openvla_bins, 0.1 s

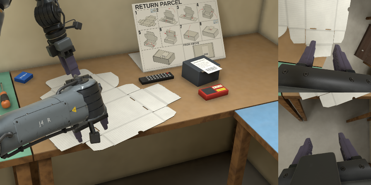R -131 103 1172, 1 50 86, 87 -43 24, 66. L -226 -71 1450, 32 86 41, 52 20 -83, 43. Base. Camera 917, 2 -85 -53

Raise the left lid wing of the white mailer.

128 128 128 128 128 128 180 128 128 128 128 128 128 118 133 122 135
